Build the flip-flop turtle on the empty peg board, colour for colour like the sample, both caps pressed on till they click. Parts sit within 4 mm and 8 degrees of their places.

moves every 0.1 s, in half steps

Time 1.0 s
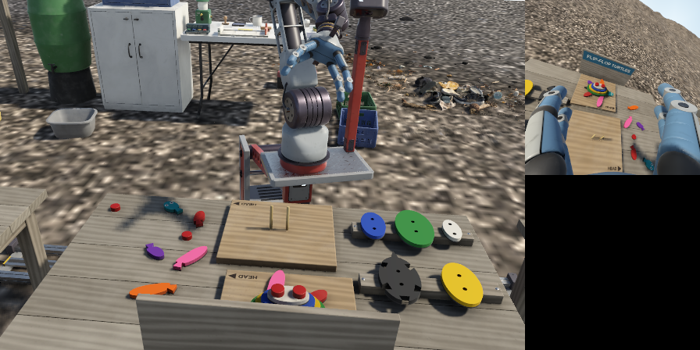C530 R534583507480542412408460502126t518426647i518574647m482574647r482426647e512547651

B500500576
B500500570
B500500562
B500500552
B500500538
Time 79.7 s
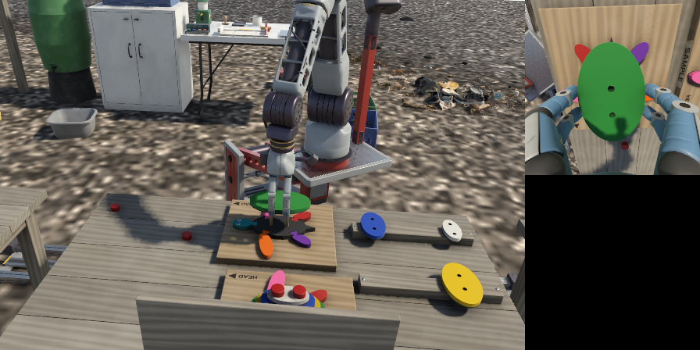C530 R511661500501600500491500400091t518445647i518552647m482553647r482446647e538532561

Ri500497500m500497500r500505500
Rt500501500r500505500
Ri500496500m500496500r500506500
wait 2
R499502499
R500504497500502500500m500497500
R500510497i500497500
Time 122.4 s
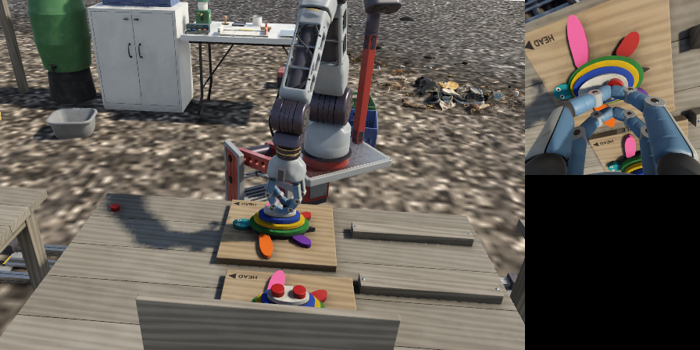C530 R514663495499600502594502466000t519494642i518503642m482505644r482495644e539534556

R508520500t500512496i500484492m500481489r500519489
R507500499t500501502i500499501m500496498r500503498
R506490500t500493504i500510504m500508502r500492502
R497484503t500493503i500510504m500509502r500491502
R473476507493502501500i500509503m500508502r500492502
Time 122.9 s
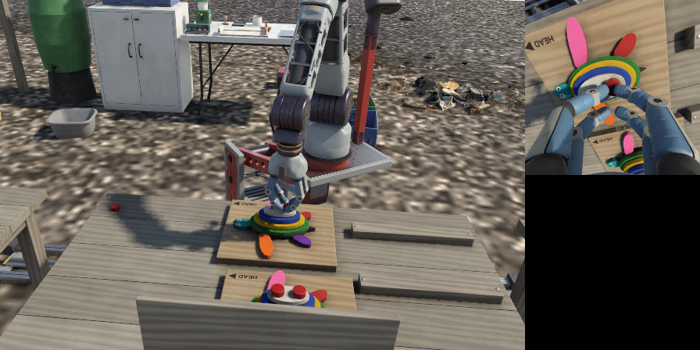C530 R514661495500600501594501466009t519487646i518512646m482512646r482488646e540533559

R449472514490502504500t500498500i500504501m500504501r500496501
R419478523482500510500t500496500i500505500m500505500r500495500
R396486529476500515500t500499500i500502500m500502500r500498500
R381496533473502521500t500496500i500504500m500504500r500496500
R377504534476502524500t500498500i500502500m500502500r500498500
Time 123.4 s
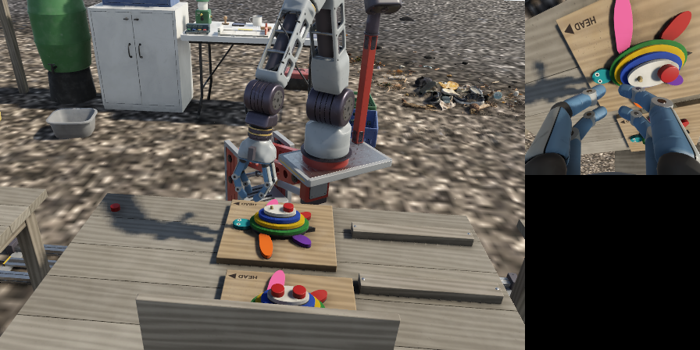C530 R490657501488598483593505464019t519483647i518517647m482517646r482483646e536530568

R372510535483502522500t500495500i500505500m500505500r500495500
R371514534490502518500t500499500i500502500m500502500r500498500
R370516533497502514500t500496500i500504500m500504500r500496500
R368518531501502513500t500494500i500507500m500507500r500494500
R370522533504502510500t500493500r500493500
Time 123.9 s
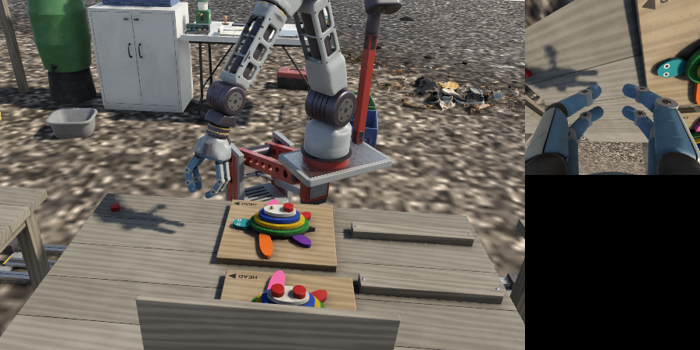C530 R457661510476594477591515462032t519476647i518524647m482524646r482476646e524533569

R370524533506502509500t500496500
R371526531504502507500r500498500
R371528531504504507500
R372532533504504507500
R374534531504502507500
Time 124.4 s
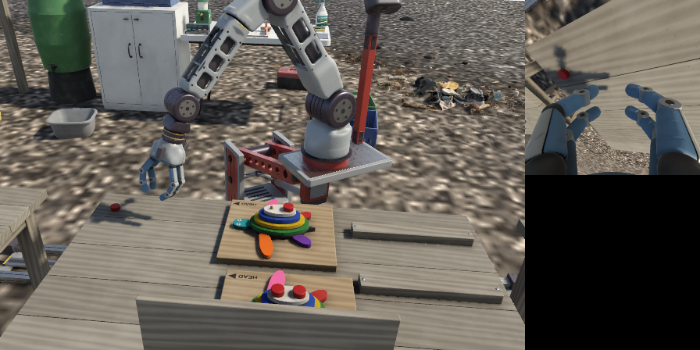C530 R424668518470594481590521461037t519473647i518527647m482527646r482473647e504543566

R374536531504502507500
R377536528504502507500
R389534527
R408530523503502503500
R438522516503502503500
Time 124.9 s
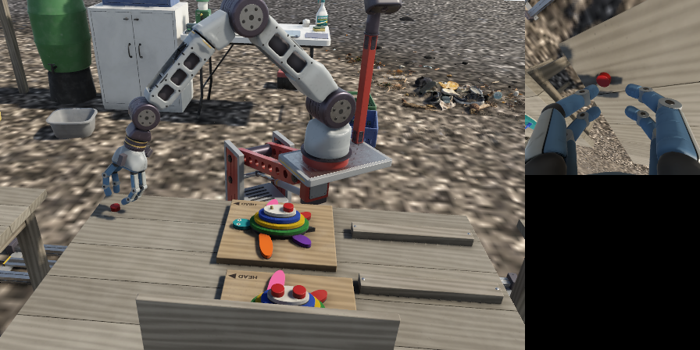C530 R396676525467593484589525460037t519473647i518527647m482527646r482473647e485557565

R463516508
R484508504500500503500
hold
hold
R500500500
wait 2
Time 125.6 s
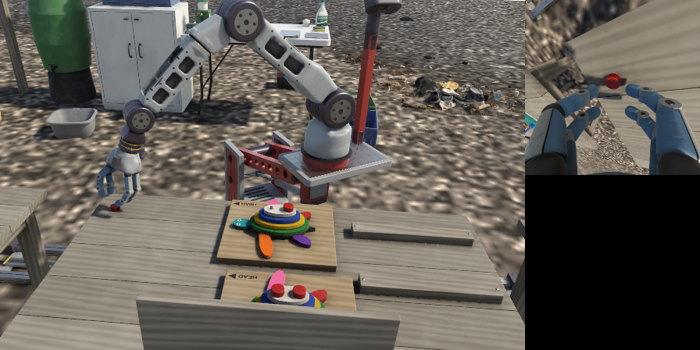C530 R393677526466593485588526460037t519473647i518527647m482527646r482473647e482560565

R499502499501500496500
R496504499504500490500
R490508496509500480500
R486510494513500473500
R485514493516500468500
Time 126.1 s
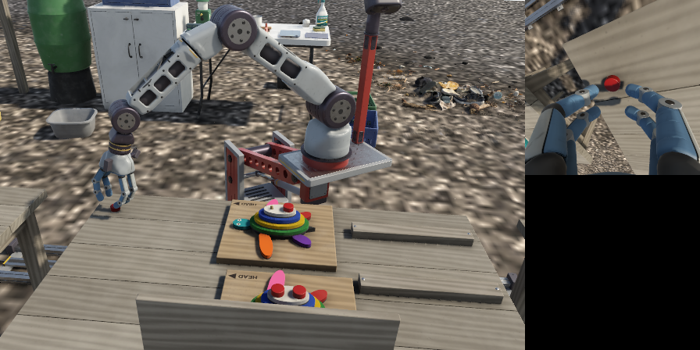C530 R392679525480598491591515462037t519473647i518527647m482527646r482473647e478565563

R485518493516500465500
R486522494513500470500
R490524496510500479500
R494524497506500489500
R497524497503500494500t500502500i500498500m500499500r500502500
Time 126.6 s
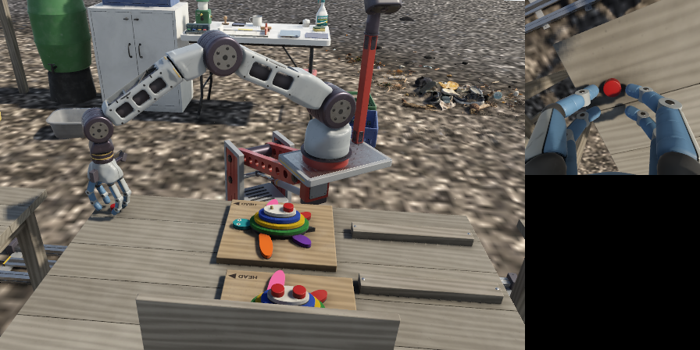C530 R390685524500600500593500463037t519473647i518527647m482527646r482473647e468581559

R499518499t500505500i500495500m500495500r500505500
R500512500i500495500
Rt500505500i500495500m500495500r500505500
Rt500505500i500495500m500495500r500505500
Rt500502499i500497499m500498499r500502499
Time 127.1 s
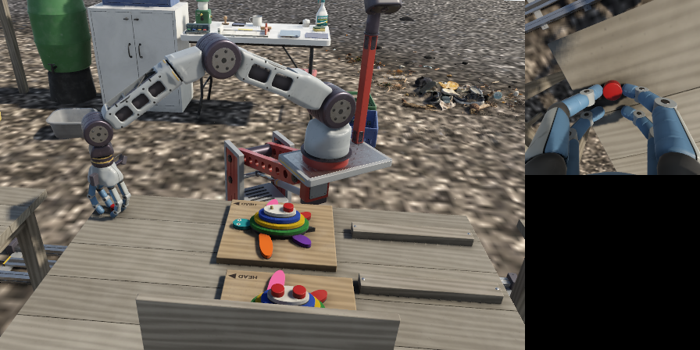C530 R390687524500600501593500463025t519480647i518521647m482520646r482480646e467583558

Rt500504498i500492497m500494498r500506498
Rt500505498i500491497m500493498r500507498
Rt500506498
hold
hold
R500494500
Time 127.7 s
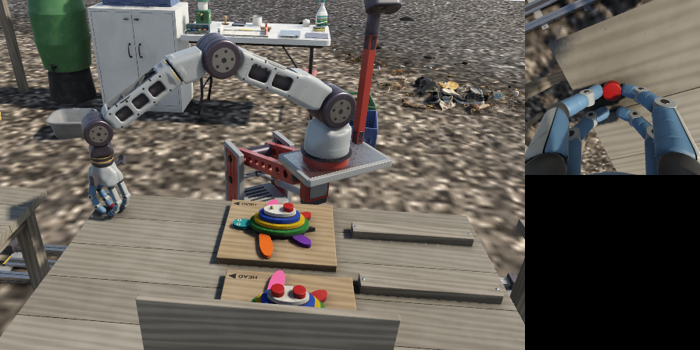C530 R390687524500600501593500463024t519480646i518520646m482513644r482487644e467583558

R504484499500502500500
R521470496500508500500
R543460492500514500500
R569454485500522500500
R594454478500530500500
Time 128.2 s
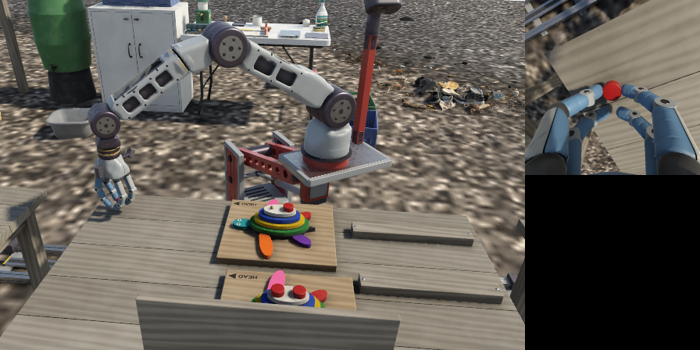C530 R397679523500600500589500454024t519480646i518520646m482513644r482487644e474573558

R612456474501536499500
R619458476501538499500
R623462474500540500500
R623464474500540500500
R625468473499542499500
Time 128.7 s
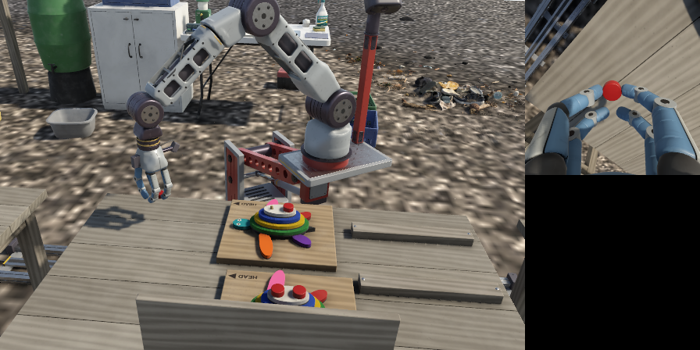C530 R427669516499600501569501427024t519480646i518520646m482513644r482487644e494553558

R623470474499542499500
R626472474501542499500
R625474473501540499500
R626476472500540500500
R628480473499542499500
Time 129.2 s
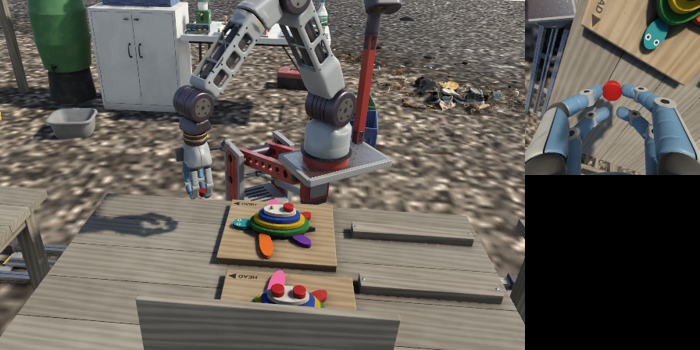C530 R459662509499600501538502408024t519480646i518520646m482513644r482487644e514540559

R628482473499542499500
R626484474499542499500
R623490474500542500500
R618496474501540499500
R596504478500532497500
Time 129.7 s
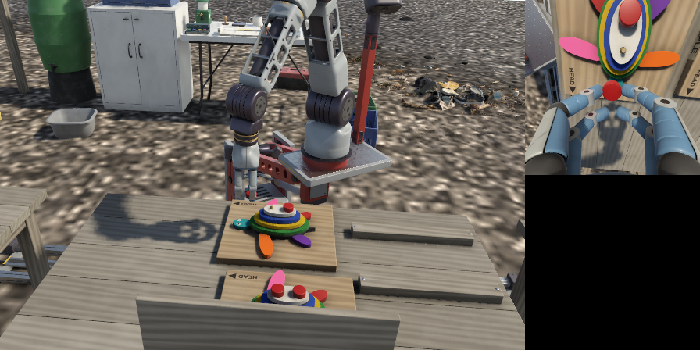C530 R491659503498600502503502400024t519480646i518520646m482513644r482487644e531534561

R572508485499524499500
R543514492499514499500
R521514496500508500500
hold
R501502499
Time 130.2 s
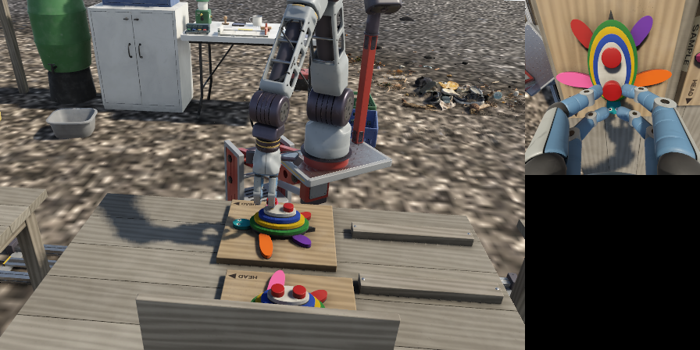C530 R502661500499600502490502401024t519480646i518520646m482513644r482487644e535533560

hold
hold
hold
R500502500500500497500
R500504500499500496500
R497510500
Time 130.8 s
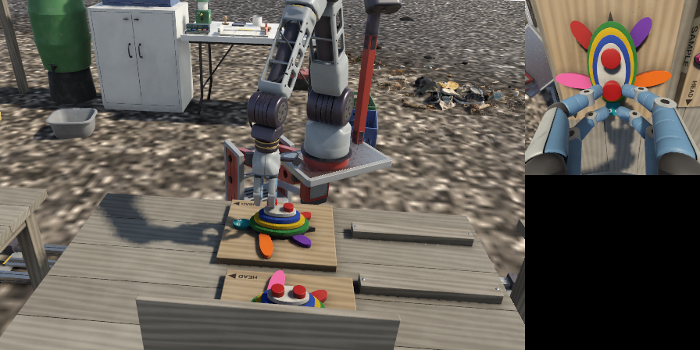C530 R502662500501600501490501401024t519480646i518520646m482513644r482487644e534533560

R499516501497500497500
R500518500
R500514500
hold
R500504500
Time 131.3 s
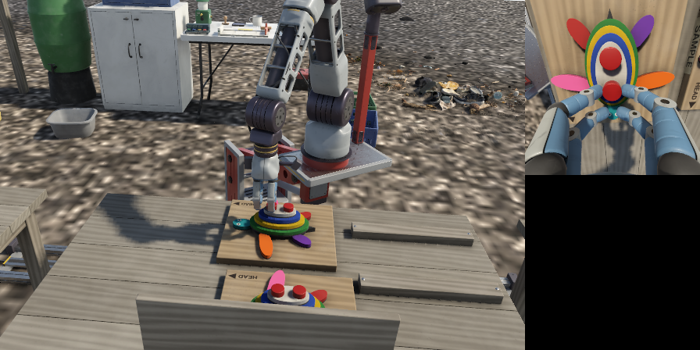C530 R502665500502600500490500400024t519480646i518520646m482513644r482487644e533534558

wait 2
R500500500t500504499i500494499
R500498500t500501500i500498500
Rt500499500i500501500
Rm500501500r500499500
Rt500499500m500502500r500498500
Rt500499500i500501500
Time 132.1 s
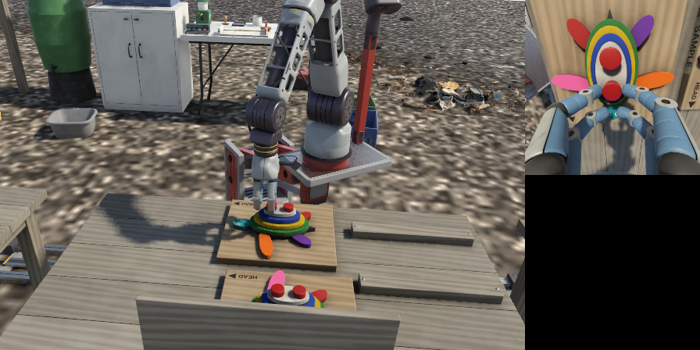C530 R502665500502600500490500400027t519478646i518521646m482514644r482486644e533534558

Rt500497500i500503500m500504500r500496500
Rt500496500i500504500m500504500r500496500
R500494500m500508501r500492501
R500486500t500502500i500498500m500503502r500498502
R500478500t500504500i500495500m500499502r500501502
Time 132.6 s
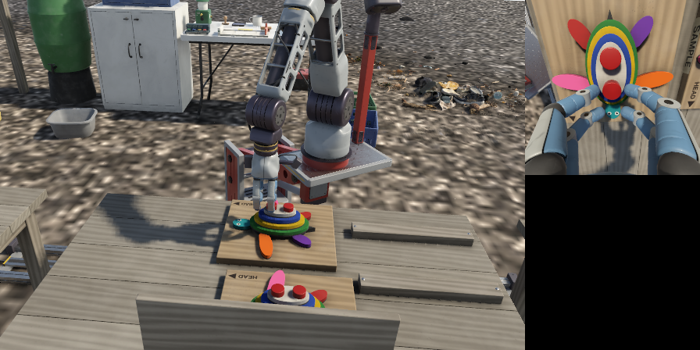C530 R502664500502600500490500400033t519475646i518524647m482521645r482480645e533534559

R500476500t500504500m500498501
R500484500t500504500i500495500m500496500r500504500
R500494500500498500500t500504500i500495500m500496500r500505500
Rt500504500i500495500m500496500r500505500
R497500500501498501500t500504500i500495500m500496500r500505500
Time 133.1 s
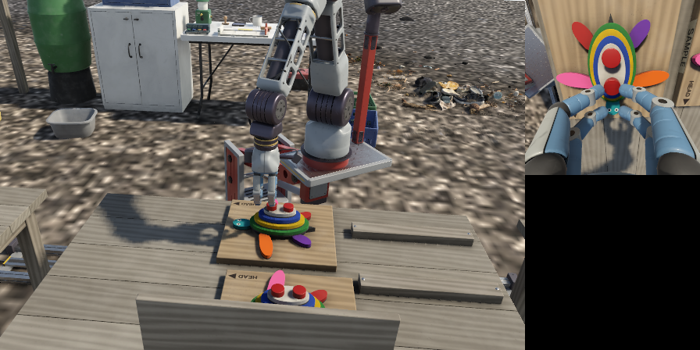C530 R502660500501600500491500400018t519482646i518517647m482516646r482486647e534533561

Rt500504500i500495500m500496500r500505500
R499502501t500504500i500495500m500496500
Rt500504500i500496500m500496500
Rt500504500
Rt500502499i500496498m500496498r500505498
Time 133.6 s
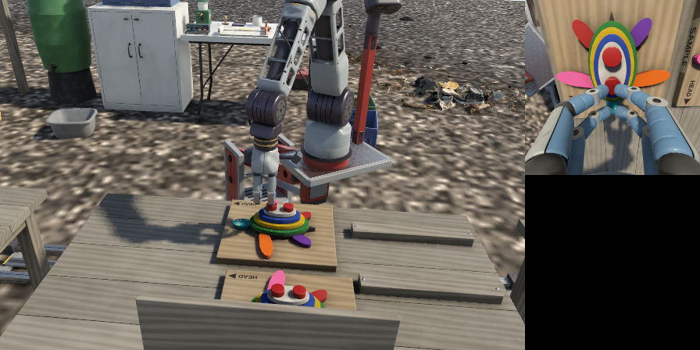C530 R501661501501600501491501400006t519488646i518510647m482510646r482490647e534533561

Rt500507497i500488495m500489495r500512495
Rt500499500i500500501m500501500r500499500
Rt500503499i500496498m500495498r500504498
R500500500499498501500t500502500i500498499m500497499r500503499
R500504500t500505498i500493496m500491497r500509496
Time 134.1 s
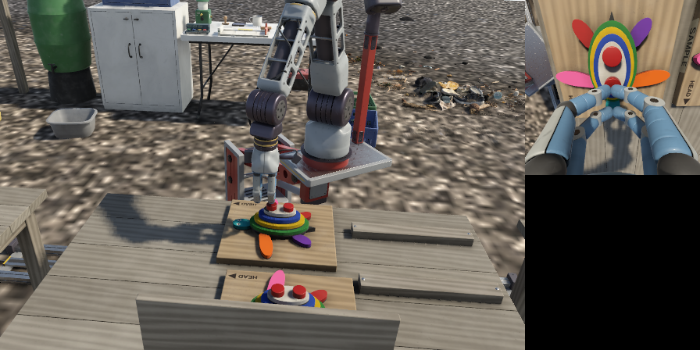C530 R501661501500600500492500400000t519492645i518505645m482507645r482494645e534533561

R501510499i500494497m500492497r500508497
R501518499t500498502i500505502m500503502r500496502
R500520500t500499501i500501501m500500501r500500501
R500524500t500501500i500497499m500496498r500504498
R500530500t500498502i500505503m500502501r500498501
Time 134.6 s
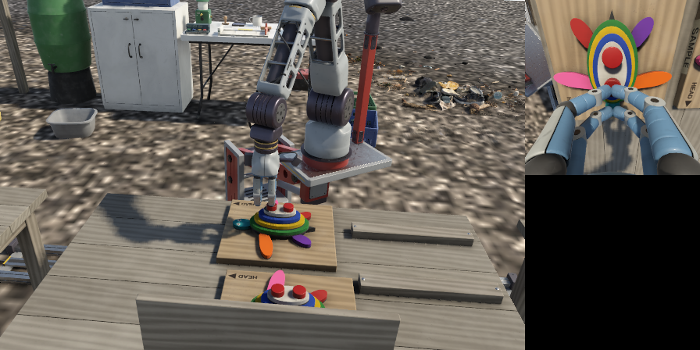C530 R501663500501600500492500400000t519492644i518505644m482507646r482494646e534534560

R500532500t500498503r500497501
R500534500t500498501i500501501m500498499r500502499
Rt500502500i500495499m500490496r500509496
Rt500506498i500490496m500485493r500514493
Rt500510496i500485493m500482490r500518490
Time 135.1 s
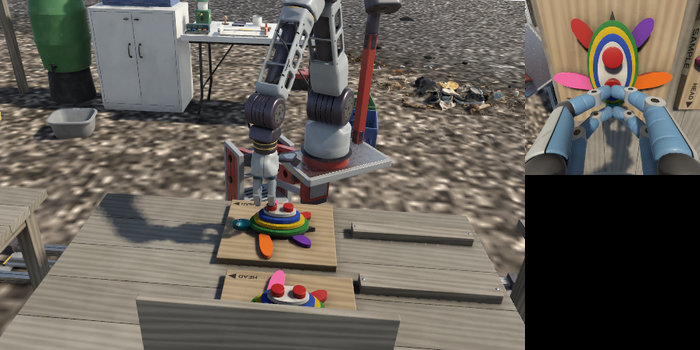C530 R501663501502600500493500400000t519493643i518504643m482505645r482494645e533534559

Rt500512495i500482491m500479488r500521488
R500528497t500512496m500479488r500522488
R500514497t500508498i500488495m500486492r500515492
R500500497t500499502i500501501m500499498r500501498
R500490497t500491504i500513504m500511502r500489502
R501480501499500504500t500493503i500510503m500508502r500492502
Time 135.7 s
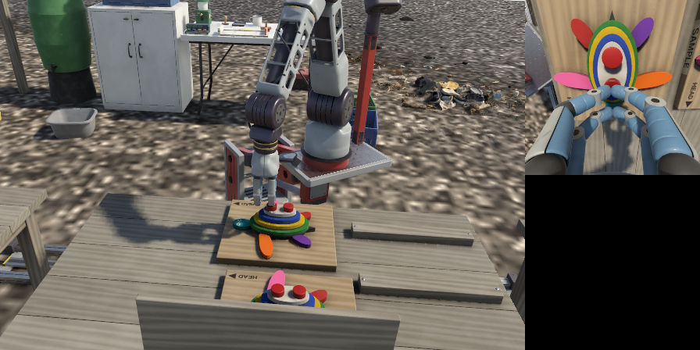C530 R501662500501600501492501400001t519490645i518507644m482508645r482492645e534534560

R503460509496500504500t500492502i500511503m500510502r500490502
R507442516491500506500t500498501i500504501m500504501r500496501
R515426527487500507500t500496500i500505500m500505500r500495500
R522420537484500510500t500499500i500502500m500502500r500498500
R525416546480500511500t500495500i500505500m500505500r500495500
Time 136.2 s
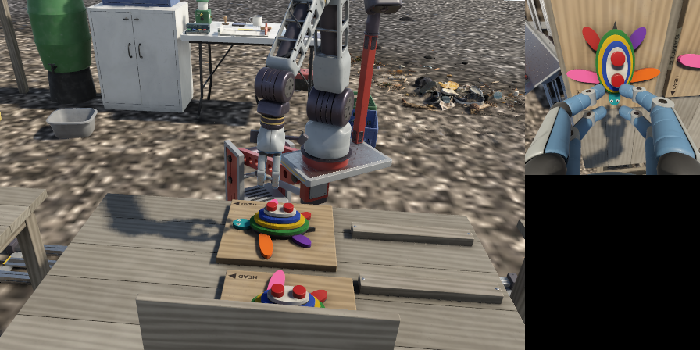C530 R504647505495600492493492401019t519482646i518518646m482518647r482482647e543527576

R524418547477500511500t500498500i500502500m500502500r500498500
R522424545477500511500t500496500i500504500m500505500r500496500
R521436538482500510500t500499500i500502500m500502500r500498500
R517454528487500507500t500496500i500505500m500504500r500495500
R511472517493500504500t500493500i500507500m500507500r500493500
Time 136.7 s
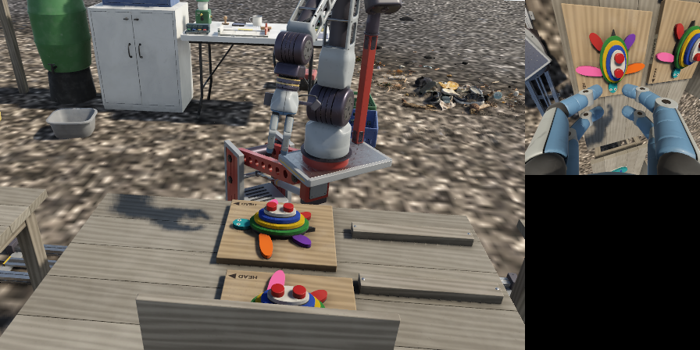C530 R509630515486596475494474404028t519478647i518522646m482522647r482478647e558525604

R504488507t500490500i500510500m500510500r500490500
Rt500489500i500511500m500511500r500489500
Rt500490500i500510500m500510500r500490500
R500500500i500507500m500507500
hold
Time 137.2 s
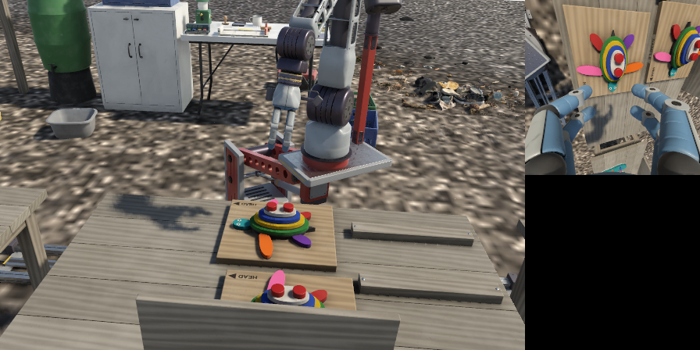C530 R510628516486595474494473404057t519463647i518536646m482536647r482464647e559526607

hold
hold
hold
hold
hold
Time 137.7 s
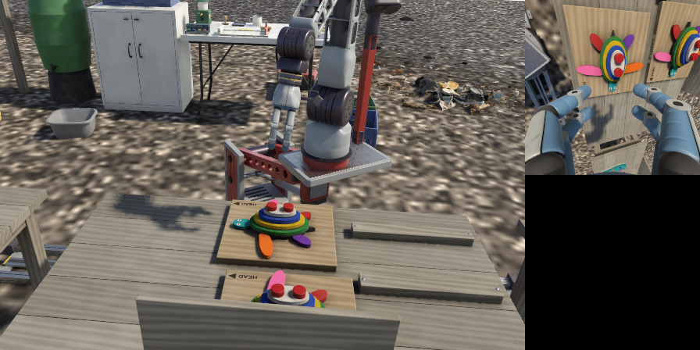C530 R510628516486595474494473404060t519462647i518538646m482538647r482463647e559526607

hold
hold
hold
hold
hold
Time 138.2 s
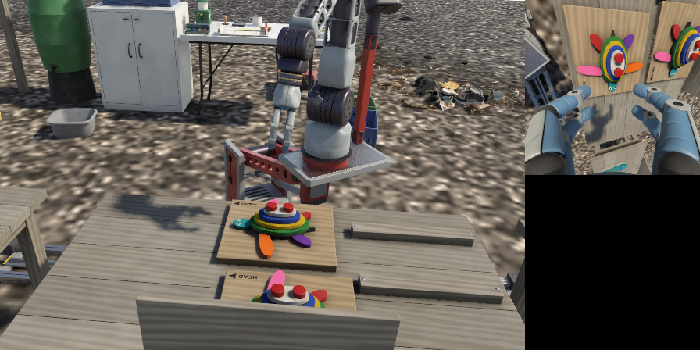C530 R510628516486595474494473404060t519462647i518538646m482538647r482463647e559526607

done
